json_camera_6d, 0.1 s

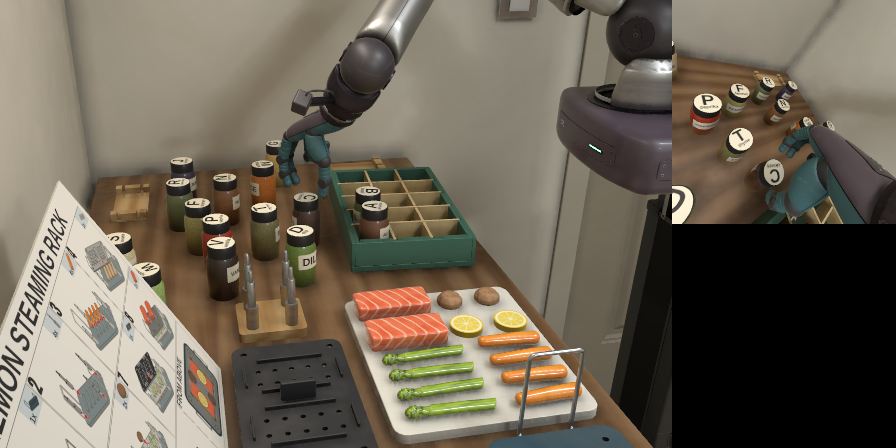R -48 -65 1170, 0 90 43, -71 -30 64, 56, tips 15 11 124, 24 83 126, 6 82 126, -10 40 66, -21 39 60. Base. Camera 1408, 1 -90 -43
{"arm": {"position": [-0.048, -0.065, 1.170], "rotation": [-0.706, 0.302, -0.640, -0.708, -0.304, 0.637], "gripper": 0.056, "thumb": [0.015, 0.011, 0.124], "index": [0.024, 0.083, 0.126], "middle": [0.006, 0.082, 0.126], "ring": [-0.010, 0.040, 0.066], "little": [-0.021, 0.039, 0.060]}, "base": [0.000, 0.000, 0.000]}

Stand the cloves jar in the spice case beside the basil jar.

{"arm": {"position": [-0.050, -0.057, 1.174], "rotation": [-0.707, 0.301, -0.640, -0.708, -0.305, 0.637], "gripper": 0.050, "thumb": [0.015, 0.016, 0.124], "index": [0.024, 0.078, 0.126], "middle": [0.006, 0.077, 0.126], "ring": [-0.010, 0.040, 0.066], "little": [-0.022, 0.039, 0.059]}, "base": [0.000, 0.000, 0.000]}
